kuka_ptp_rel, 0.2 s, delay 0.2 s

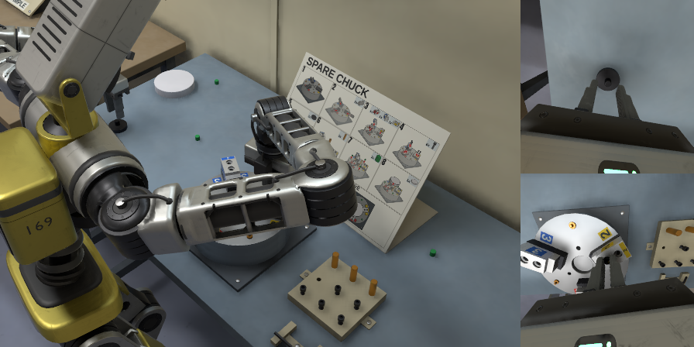R joints 106 37 -108 114 -82 77 -125, 387 -119 142, 0 0 -100, 33 -94 0, 10. L joints 100 104 -115 119 -100 78 -154, 272 455 57, 0 0 -100, 16 -99 0, 34. Torso joints 415. Base. Camera -145 -853 1032, 41 61 -68, 82 -57 -1

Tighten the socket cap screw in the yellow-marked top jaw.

R: PTP_REL {A1 0.69, A2 -0.37, A3 -0.93, A4 -0.02, A5 0.31, A6 -0.67, A7 23.94}
R: GRIP(0.0)
L: PTP_REL {A1 -0.05, A2 -0.02, A3 -0.12, A4 -0.10, A5 -0.03, A6 -0.18, A7 -0.06}
